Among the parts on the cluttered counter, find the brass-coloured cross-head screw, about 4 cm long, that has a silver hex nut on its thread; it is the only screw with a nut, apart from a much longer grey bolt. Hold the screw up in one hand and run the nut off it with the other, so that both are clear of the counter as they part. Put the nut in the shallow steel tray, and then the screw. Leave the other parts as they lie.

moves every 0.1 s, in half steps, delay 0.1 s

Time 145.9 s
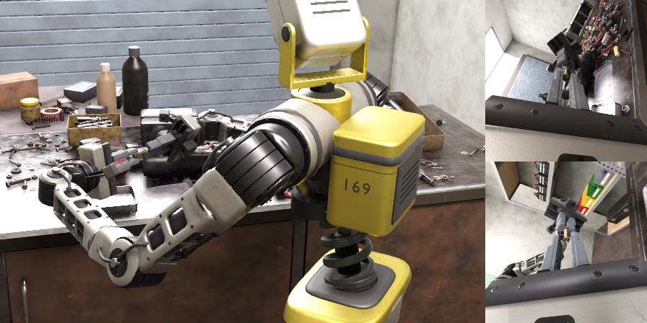C523 R452653619439500421472593522017e555658644 L447652612561500579495600503012e461661515

R500500500430500408500 L500500500570500592500
R499500502432500409500 L500498500570500592500
R500500500432500409500 L500500500568500591500e511504510
R500500500432500409500 L500502500569500589500
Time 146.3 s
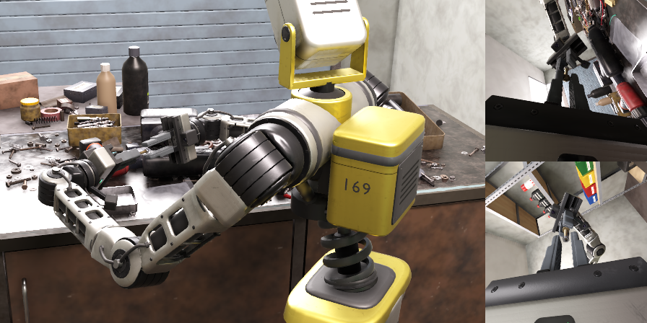C523 R452652619439500421529593478017e556654648 L447652612561500580443570543012e462661516

R500498500431500411500 L500500500571500590500
R500500500430500408500 L500500500570500592500
R500502500430500408500 L500500500568500591500
R500500500432500409500 L500500500568500591500
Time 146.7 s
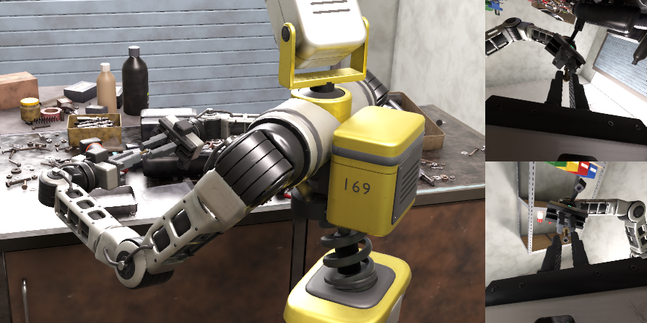C523 R452652619439500421574534443017e557648652 L447653612561500580421493560012e464662517

R500500500435500415500 L500500500565500585500
R500500500459500448500 L500500500542500555500e505502507
R502500501485500481483 L500500500516500522500
hold
